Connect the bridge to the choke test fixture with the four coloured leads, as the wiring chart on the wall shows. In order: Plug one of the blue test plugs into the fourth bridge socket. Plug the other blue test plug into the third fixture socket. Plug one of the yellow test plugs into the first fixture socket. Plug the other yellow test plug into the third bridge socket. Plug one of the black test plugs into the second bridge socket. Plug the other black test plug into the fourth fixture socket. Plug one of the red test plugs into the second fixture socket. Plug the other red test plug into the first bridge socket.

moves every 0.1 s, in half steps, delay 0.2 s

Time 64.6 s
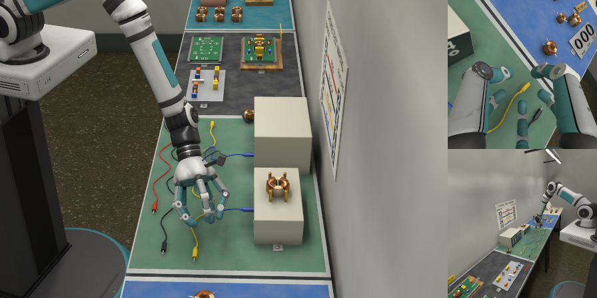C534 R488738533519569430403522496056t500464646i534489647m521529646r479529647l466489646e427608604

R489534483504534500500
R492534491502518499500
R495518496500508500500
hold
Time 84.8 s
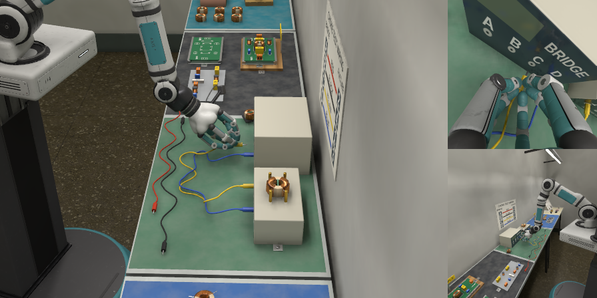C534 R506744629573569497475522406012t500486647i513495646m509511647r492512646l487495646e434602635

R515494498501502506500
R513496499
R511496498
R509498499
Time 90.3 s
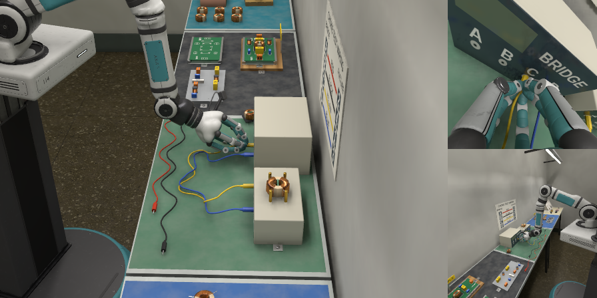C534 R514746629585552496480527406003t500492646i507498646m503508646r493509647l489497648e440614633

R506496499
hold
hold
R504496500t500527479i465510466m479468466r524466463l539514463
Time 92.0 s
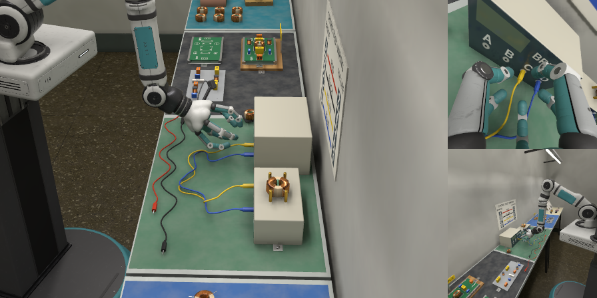C534 R505736630583555499482525405057t500464646i535489647m521530647r479530646l466489646e434603633

R440500559499438510500
R443508564498434508500
R443510564498434508500
R444510565497432507500
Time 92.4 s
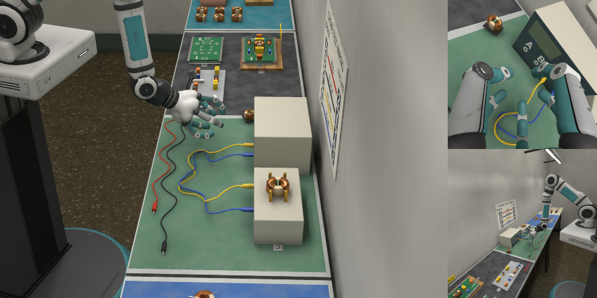C534 R491734642573563527515524404056t500464646i535489647m521529647r479530646l466489646e427595629

R445510567497432507500
R445512567496432505500
R445510567494432506500
R445512567494434506500
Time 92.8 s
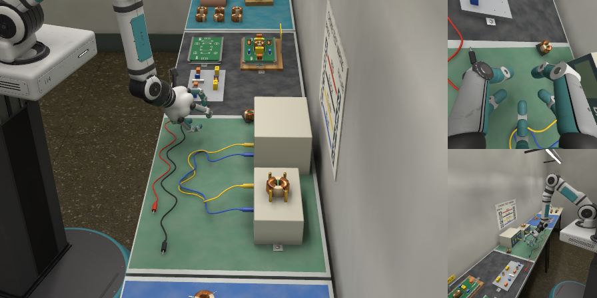C534 R479736657549567556558523422056t500464646i535489647m521529647r479530646l466489646e427595627

R449516565495436503500
R453522560495442503500
R468532539497460502500
R484536519498480501500
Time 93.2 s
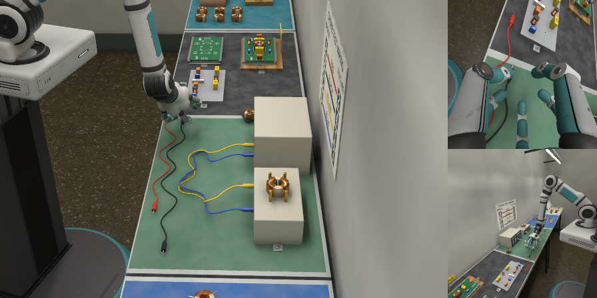C534 R467740672517571568587522456056t500464646i535489647m521529647r479530646l466489646e429597632

R493524507500492500500
hold
hold
hold
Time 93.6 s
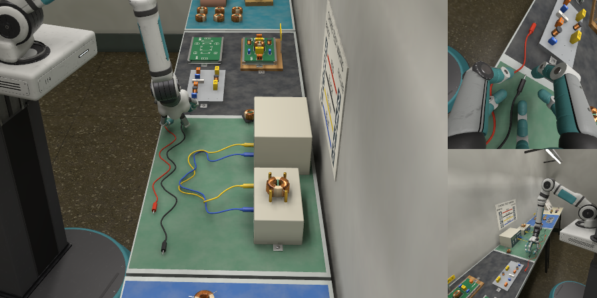C534 R464746676506572569592522469056t500464646i535489647m521529647r479530646l466489646e434602635

R502504499500498500500t500503500i497501500m498497500r502498500l503501500
R507512500499494498500t500506500i493502500m496494500r504495500l506502500
R511516503501492497500t500509500i490503500m494492500r505492500l509503500
R511514503502494499500t500510500i489503500m494491500r506491500l510503500
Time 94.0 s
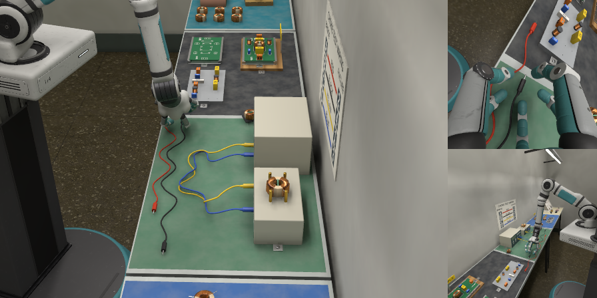C534 R464747676505572569593522470053t500466646i533490647m520528647r480529646l467489646e434603635

R504516500500496500500t500511500i489503500m493491500r507491500l511504500
R502518499t500511500i489503500m493491500r507491500l511504500
R497514499t500504500i498501499m498497499r503496500l504501500
R497506499t500503498i494502497m496495497r503495497l506502497
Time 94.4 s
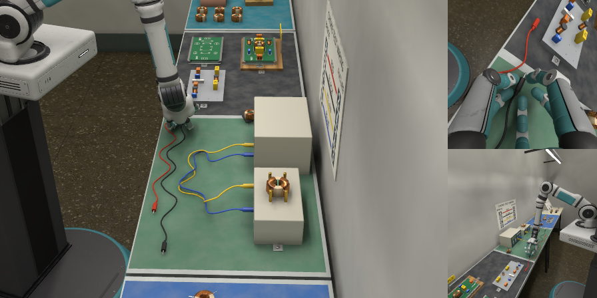C534 R466751677503572569594521474028t500479647i521493647m513518647r487519647l479493647e437607635

R499502498t500501500i498501500m499498500r501499500l502501500
R499502498t500503501i497501501m498497501r502497501l504501501
R499502498t500503501i497501501
R497504499t500501499i498501499m499498499r501499499l502501499
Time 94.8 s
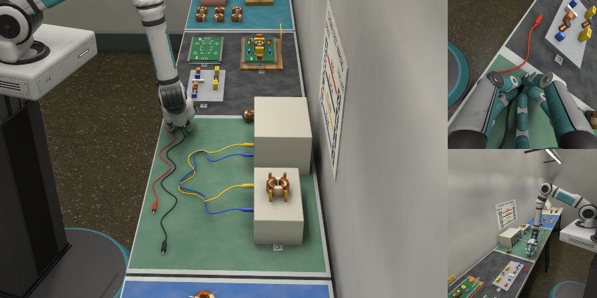C534 R466753677503572569594521474018t500483646i516495646m510513646r490514646l485495646e438609635

Rt500504498i494502497m496495497r502496497l505503497
Rt500501500i499500500m500499500r499499500l499501500
Rt500500501l498501501
R497496499r498499502l498502501
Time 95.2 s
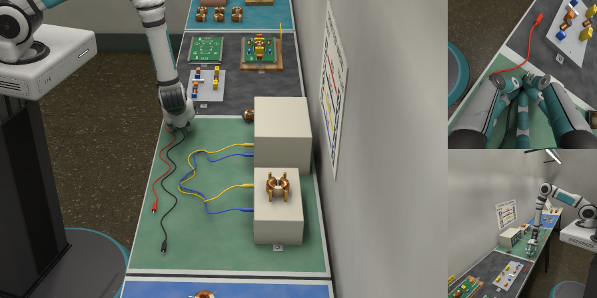C534 R466754676503572569594521474011t500487646i512496645m507510645r493512645l488495646e438610635

R497484499l498502501
R497466499r498498501
R502450496502506499500
R505446490502514499500l500502500
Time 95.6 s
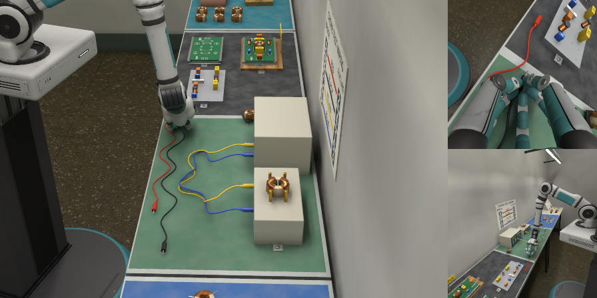C534 R466751677503572569594521474013t500486647i513496646m508511647r491513648l486495647e438609635

R512454478500526500500r500497499
R520468468500540500500l501502500
R528482461502550499500
R530494458502554499500r501497498l502502499
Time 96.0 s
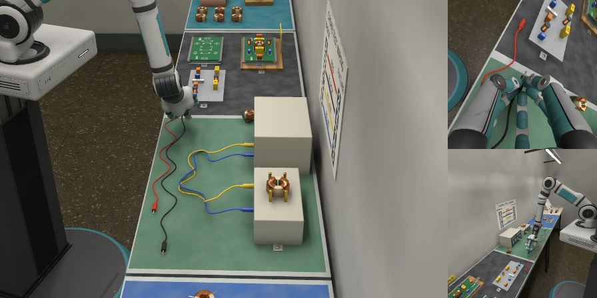C534 R469741673514572568589521460013t500486647i513495647m508511647r491512648l485495648e432600634

R530498458502556499500
R531498459502558499500l502502498
R531498459500558500500l502503498
R531500459500558500500
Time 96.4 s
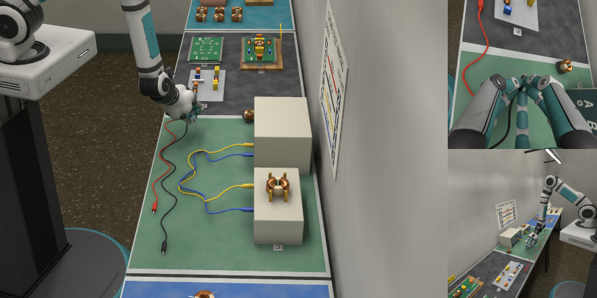C534 R476740665537571560570521432012t500486647i513495647m508511647r491512647l486495648e429597632

R533500458499558498500r500497499l502503499
R533500458499558498500
R534498460501558497500
R534498460501558497500
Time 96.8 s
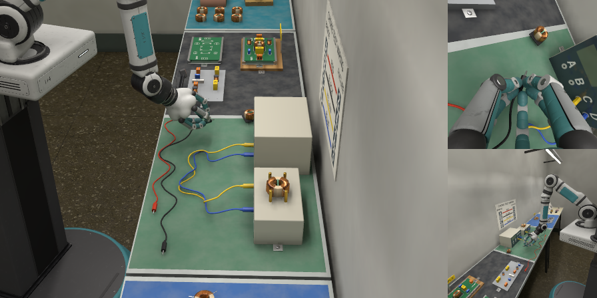C534 R485741655561571536530522407012t500486647i513495647m508511647r492512647l486495647e429596634

R538500462499556498500
R544504465499550498500
R552506474499538498500r500497498
R555508482500524500500l502503498
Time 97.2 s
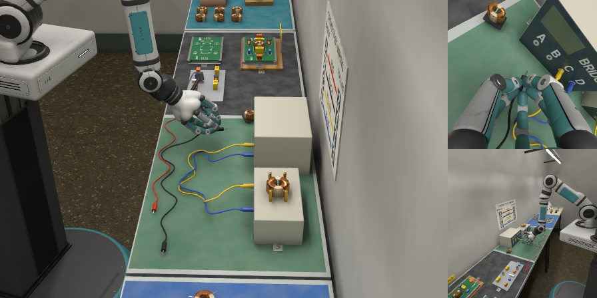C534 R494741645571570508489522403012t500486647i513495647m508511647r492512647l486495647e430596640

R549510491500512500500
R539508495
R521502499r499496499
hold
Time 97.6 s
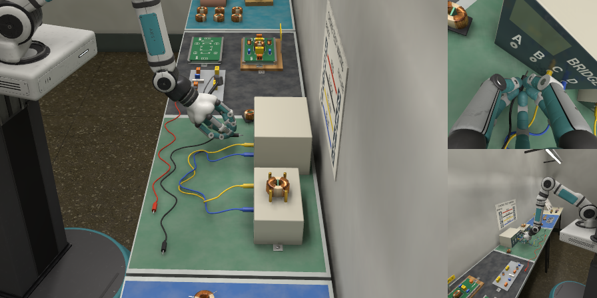C534 R505743642571570497474522406012t500486647i513495647m508511647r492512646l487495646e433600643

Rl501504499
R497498499
Rr499496499
R499498498
